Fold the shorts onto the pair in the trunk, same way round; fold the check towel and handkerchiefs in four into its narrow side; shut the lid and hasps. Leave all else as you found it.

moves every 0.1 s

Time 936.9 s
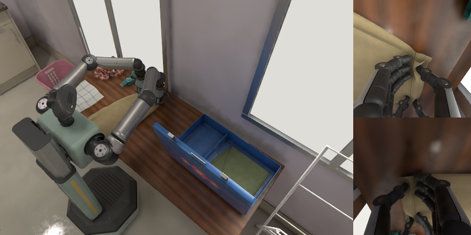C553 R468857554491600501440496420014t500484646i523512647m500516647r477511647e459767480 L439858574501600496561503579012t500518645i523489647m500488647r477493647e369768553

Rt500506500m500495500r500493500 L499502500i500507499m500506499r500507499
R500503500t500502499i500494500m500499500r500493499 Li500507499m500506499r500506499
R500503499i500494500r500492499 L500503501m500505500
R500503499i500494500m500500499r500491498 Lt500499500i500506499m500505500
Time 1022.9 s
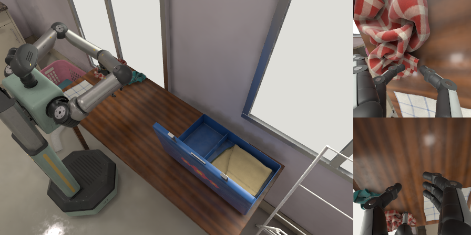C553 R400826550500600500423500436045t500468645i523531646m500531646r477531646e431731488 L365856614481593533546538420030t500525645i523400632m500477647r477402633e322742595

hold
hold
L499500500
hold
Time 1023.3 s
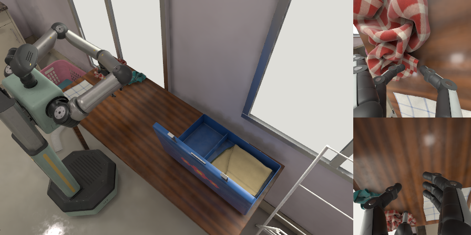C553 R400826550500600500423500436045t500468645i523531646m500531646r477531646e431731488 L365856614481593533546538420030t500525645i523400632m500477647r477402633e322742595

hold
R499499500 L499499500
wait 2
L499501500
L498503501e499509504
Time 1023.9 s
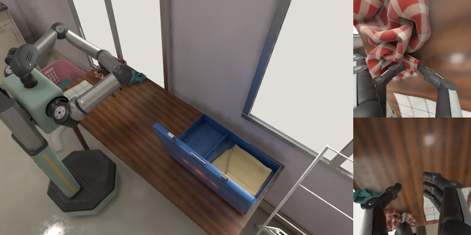C553 R400825550500600500423500436045t500468645i523531646m500531646r477531646e431731488 L365857615481593533546538420030t500525645i523400632m500477647r477402633e321742595

L498503501499500500500e497511506
L497502502e496507505
L496501504e497506504
L496501505
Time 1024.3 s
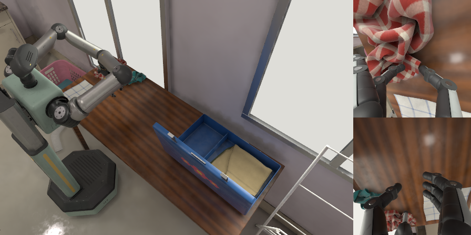C553 R400825550500600500423500436045t500468645i523531646m500531646r477531646e431731488 L364857616481593532546537419030t500525644i523400632m500477647r477402633e319745597

L496501505t500500501
L497500504
hold
L498501501
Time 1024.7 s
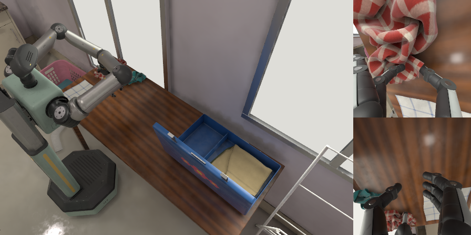C553 R400826550500600500423500436045t500468645i523531646m500531646r477531646e431731488 L363857617482593532546537419029t500524645i523400632m500477647r477402633e318745598

hold
Lt500501501
Lt500499501i500497497m500502500
L498501501498500498500t500495500m500505500
L498501501495500497500t500495500m500505500
L498501502493500496500t500495500i500497497m500505500
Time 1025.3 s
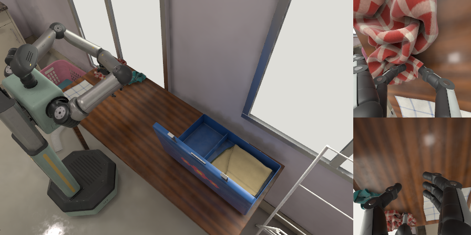C553 R400826550500600500423500436045t500468645i523531646m500531646r477531646e431731488 L363858617484595528547533418022t500520645i523401632m500481647r477402633e316745600

L498501501493500496500t500495500m500505500e483507512
L498500501493500496500t500495500m500505500
L498500501494500496500t500495500m500505500e485508510
L499499500497500497500t500495500m500505500
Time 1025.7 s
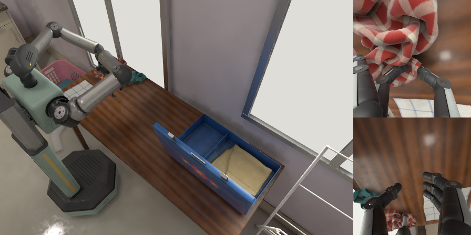C553 R400825550500600500423500436045t500468645i523531646m500531646r477531646e431731488 L363858618490598518548521415012t500515645i523401632m500486647r477402633e308747605

L499499500499500499500t500495500m500505500
Lt500495500m500505500
Lt500495500m500506500
Lt500495500m500506500
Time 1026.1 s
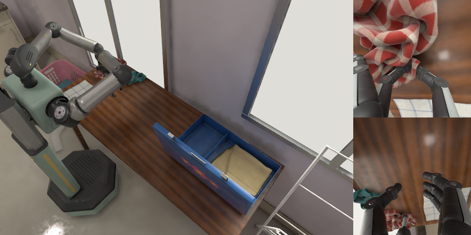C553 R400826550500600500423500436045t500468645i523531646m500531646r477531646e431731488 L363858618490598517548520415001t500510645i523401632m500492647r477402633e307748605

L499499499t500495500m500506500
Lt500494499m500507499
Lt500497499m500504498
Lt500492496i500497498m500513494r500496497
Lt500487494i500501500m500520490r500499500
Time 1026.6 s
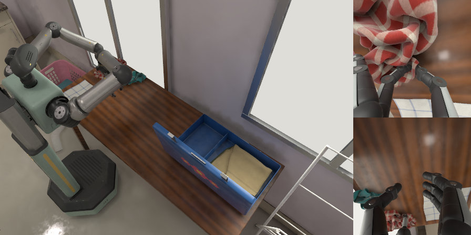C553 R400826550500600500423500436045t500468645i523531646m500531646r477531646e431731488 L363858618490598517548520415000t500509646i523400632m500493648r477401632e307747605

L499498499t500484492i500504503m500524487r500503503
Li500506505r500507506
Li500506505r500508506
Li500507505
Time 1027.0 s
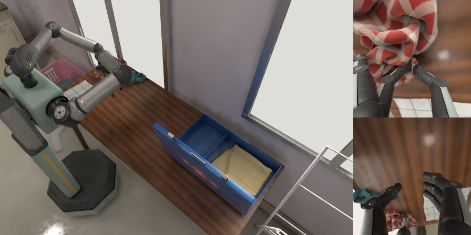C553 R400826550500600500423500436045t500468645i523531646m500531646r477531646e431731488 L363858618490598517548520415000t500509646i523405636m500493648r477407637e307747605

Li500506504r500504503
Li500505504
Li500506504
Li500505503
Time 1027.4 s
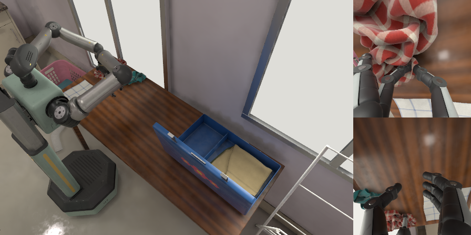C553 R400826550500600500423500436045t500468645i523531646m500531646r477531646e431731488 L363858618490598517548520415000t500509646i523413641m500493648r477411640e307747605

Li500502501
Li500501500
Li500501501
Li500503501
R499497499 L500496500
R499492499e499492501 L500491500i500499499e501495500
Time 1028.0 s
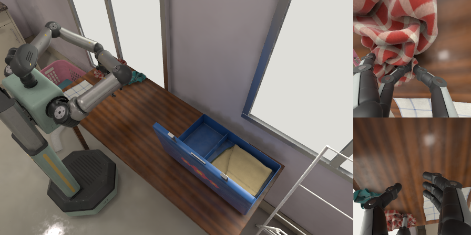C553 R400825550500600500423500436045t500468645i523531646m500531646r477531646e431730488 L363857618490598517548520415000t500509646i523418643m500493648r477411640e307747605

R499486499e500485501 L499486499i500502501e502489500
R499481499e500482502 L499482499i500504502r500501500e502483500
R499477499e500480501 L499477499i500504502e502480499
R499473500e499478500 L500472499e500477499
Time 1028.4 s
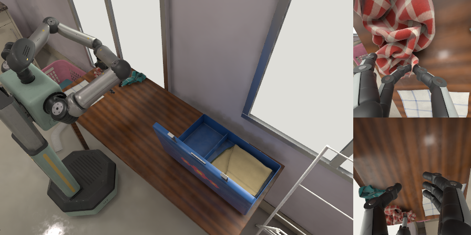C553 R400816550500600500423500436045t500468645i523531646m500531646r477531646e431722488 L363848618490598517548520415000t500509646i523420644m500493648r477412641e307739605

R499475500e499479500 L500475499i500502500r500504502e501480500
R499479499e500481501 L499479499r500506503e502482500
R500480499e500481501 L499480499i500502501e502481500
R500481499e500482501 L499481499r500505502e502482500
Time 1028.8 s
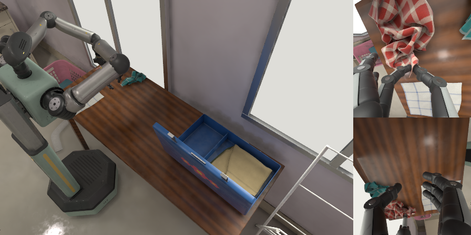C553 R400806550500600500423500436045t500468645i523531646m500531646r477531646e431713487 L363839618490598517548520415000t500509646i523422645m500493648r477418643e307730605

R499480499e500482501 L500480499r500505502e502482500
R499481499e500482501 L500480499e502483500
R499481499e500482501 L499480499e502483500
R499480499e500482501 L499480499e502482500
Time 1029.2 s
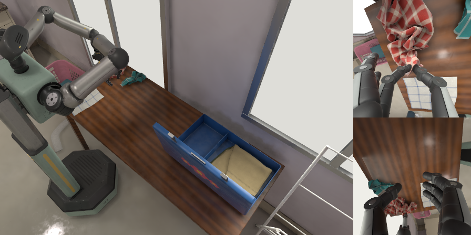C553 R400798550500600500423500436045t500468645i523531646m500531646r477531646e431704487 L363830618490598517548520415000t500509646i523422646m500493648r477422645e307722605

R499480499e500482501 L499480500e502482499
R499482499e500483501 L499481499e502483500
R499481499e500482501 L499481499e502483500
R499480499e500481501 L500480499e502482500
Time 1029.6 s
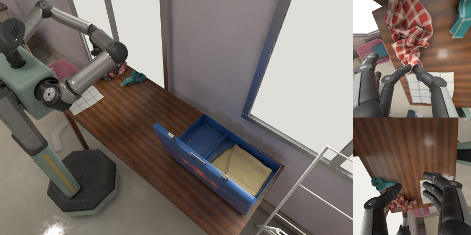C553 R400789550500600500423500436045t500468645i523531646m500531646r477531646e431696487 L363822618490598517548520415000t500509646i523422646m500493648r477422645e306713605

R499480499e500482501 L499480499e502482500
R499480499e500482501 L499480499e502482500
R499480499e500482501 L499480499e502482500
R499480499e500482501 L499480499e502482500
